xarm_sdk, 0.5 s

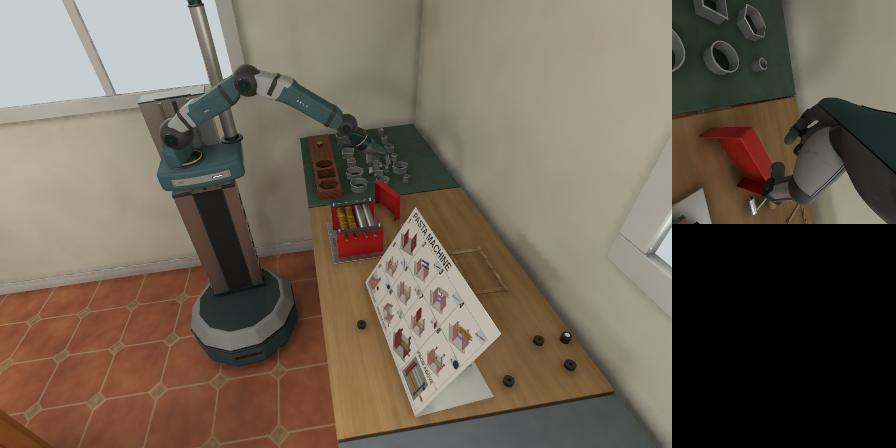R 275 700 149, 45 5 -89, -31 94 -10, 18, tips 17 24 107, 17 70 108, 6 44 74. Base. Camera 1392 296 865, -77 15 -62, 24 97 -8
arm.set_servo_cartesian([274.9, 700.3, 148.6, -173.3, 26.4, -158.8])
arm.set_gripper_position(156)
arm.move_thumb(16.9, 24.1, 106.6)
arm.move_index(16.8, 69.8, 108.0)
arm.move_middle(6.4, 43.7, 73.7)
base.move(0.0, 0.0, 0.0)

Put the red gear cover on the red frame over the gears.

arm.set_servo_cartesian([303.4, 713.6, 148.2, -173.7, 24.8, -162.3])
arm.set_gripper_position(194)
arm.move_thumb(16.9, 21.6, 106.6)
arm.move_index(16.8, 72.3, 108.0)
arm.move_middle(6.4, 43.9, 73.6)
base.move(0.0, 0.0, -0.1)
